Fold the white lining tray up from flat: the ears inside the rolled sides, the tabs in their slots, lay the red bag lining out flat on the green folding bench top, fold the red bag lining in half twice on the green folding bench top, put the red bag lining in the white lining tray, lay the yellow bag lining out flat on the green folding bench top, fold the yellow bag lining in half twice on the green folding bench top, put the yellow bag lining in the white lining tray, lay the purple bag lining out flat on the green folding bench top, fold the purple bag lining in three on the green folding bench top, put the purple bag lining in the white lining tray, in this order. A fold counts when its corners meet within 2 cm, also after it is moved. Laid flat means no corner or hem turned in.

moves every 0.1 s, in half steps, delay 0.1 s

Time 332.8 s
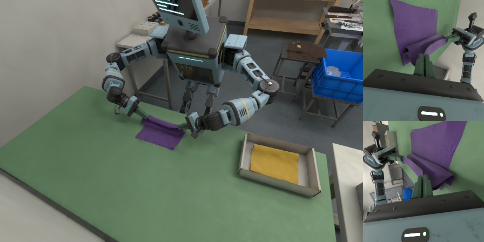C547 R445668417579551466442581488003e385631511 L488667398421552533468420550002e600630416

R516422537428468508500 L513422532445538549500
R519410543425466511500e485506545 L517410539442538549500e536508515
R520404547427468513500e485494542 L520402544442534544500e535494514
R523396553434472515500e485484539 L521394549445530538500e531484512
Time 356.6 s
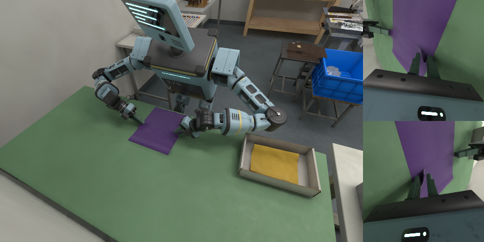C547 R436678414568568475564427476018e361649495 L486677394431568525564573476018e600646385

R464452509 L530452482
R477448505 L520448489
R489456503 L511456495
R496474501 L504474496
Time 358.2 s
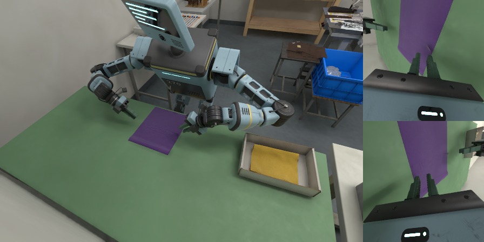C547 R429667418569568475564427476018e360643501 L493666393432568525564573476018e607639390

B455492500
B447491500
B447491500
B453492500
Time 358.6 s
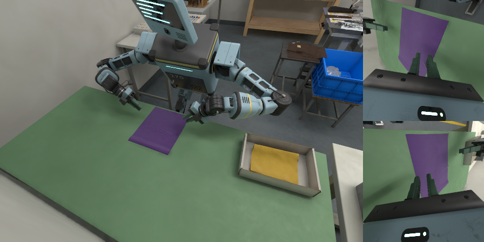C547 R434666437568568475564427476018e363643516 L498665412432568525564573476018e611639405

B463493500
B478496500
hold
hold
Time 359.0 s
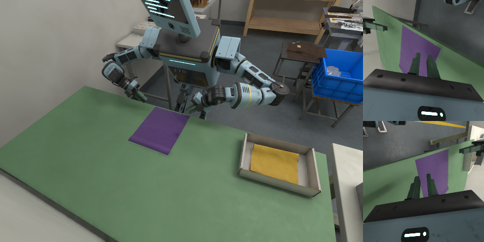C547 R438666451568568474564427476018e368643533 L501665426431568525564573476018e615639421

hold
hold
hold
hold
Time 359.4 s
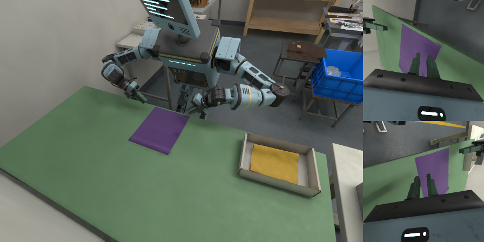C547 R437666449568568475564427476018e368643532 L501665425432568525564573476018e615639420

hold
R516496488503502509482 L489496497496502493482
R537494476508504517500 L473494495492504483500
R561502459511506526500 L458502490491504473500
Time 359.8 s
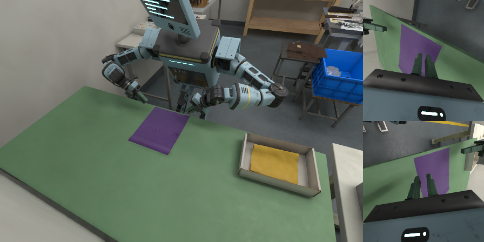C547 R441666447564573476568432473002e368643525 L498665424436573524568568473000e609639417

R571518450515506533500 L448518489488506467500
R568540452513506532500 L451542489487506468500
R556560463509506527500 L461564493489506474500
R532564481504504516500 L479566498493502484500
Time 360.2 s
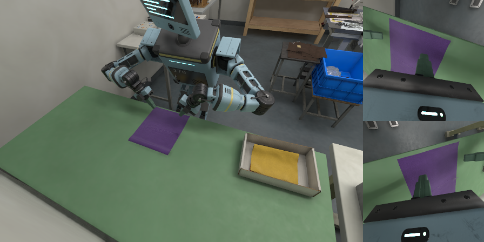C547 R455674438545587481580451465000e377646500 L488673422455587520580550465000e589641407

R513558493 L493556501
R501538501500502500500 L501534501
R503518506 L504516507
R509510524e494498508 L511508523500502500500e511494503
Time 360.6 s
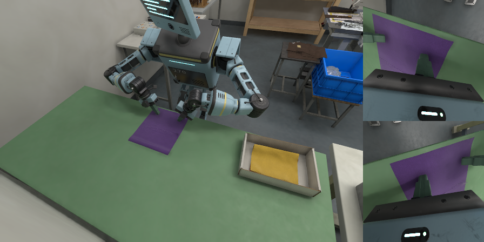C547 R457681437543588480580453464000e379649499 L487680422457588519581547464000e587645407

R516508540 L516506537e514496503
R516506537 L516504534
R511500526503500500540 L515498524501500499540
R501484524500500497540 L518482516503500503540
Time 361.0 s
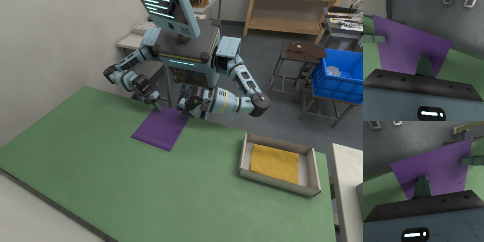C547 R460681444543588480580453464000e377649501 L490680429457588519580547464007e590644408

R489466532496500490540 L531468515505500509540
R476468556491500479540 L557468520511500520540
R468480580487500471535 L581478528513500529528
R469490578488500473500 L578488528513500529500
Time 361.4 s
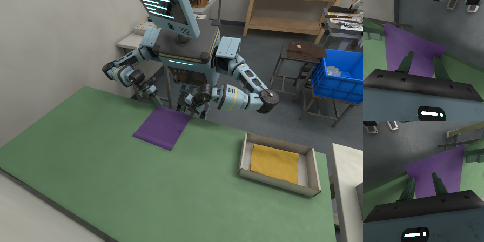C547 R455676455554580475573440467058e370647520 L502674433446580524573559467064e608641417

R477494557491498479500 L559492521509500521500
R488498528495498489500 L531498509505500511500
hold
L500500500
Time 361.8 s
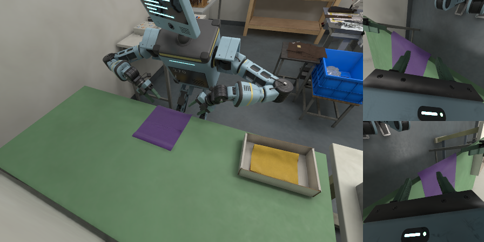C547 R452675463562573472567432470064e368643535 L510673435438573527567568470064e621637426

hold
R499500501
hold
R501508499 L499508499
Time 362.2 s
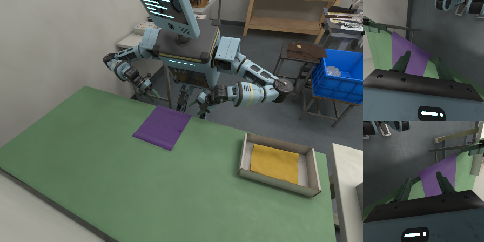C547 R452675463562573472567432470064e368643535 L510673436438573528567568470064e621637426

R507520496500500497500 L499520499501500501500
R514534492499500496500 L497534500503502503500
R523548487499500496500 L493548501501500504500
R529548481497500497500 L483548502501500504500
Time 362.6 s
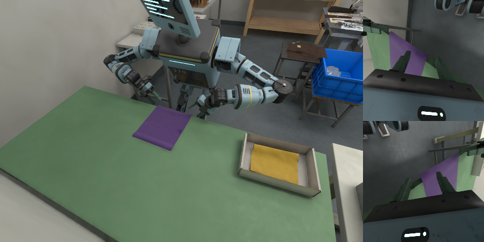C547 R455681461564572472565430470064e369648534 L509680436437572529565570471064e621640427

R533534474 L469534505
R532514478499500499490 L466514508501500501490
R524498485 L474496508
R516486493500502500474 L486486508500500500474
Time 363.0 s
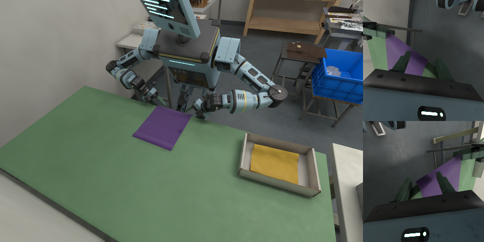C547 R462685457565570471564429471054e372654527 L503684437435571529564571471054e616645424

R506480500 L497482506
R498484504500500500482 L503484500500500500481
R494490503 L506488497
R491494503500500500476 L507494496500500500476
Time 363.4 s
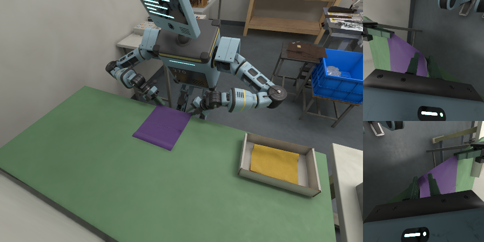C547 R462682457565571471564429471022e372653526 L503681437436571529565571471021e616644423

R490498501 L507498493
R490500501 L507500493
R490502501 L507502493
R492502500
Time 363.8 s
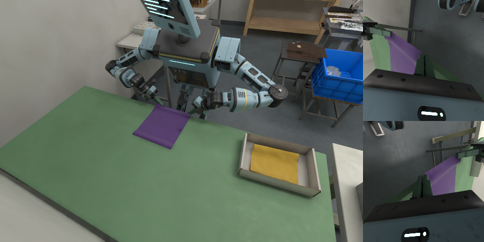C547 R461682457565570471564429471002e371652528 L504680436435570530564571471002e617643424

R492502500 L506502495
hold
hold
hold
R490492495509510492500 L503490492511490500500
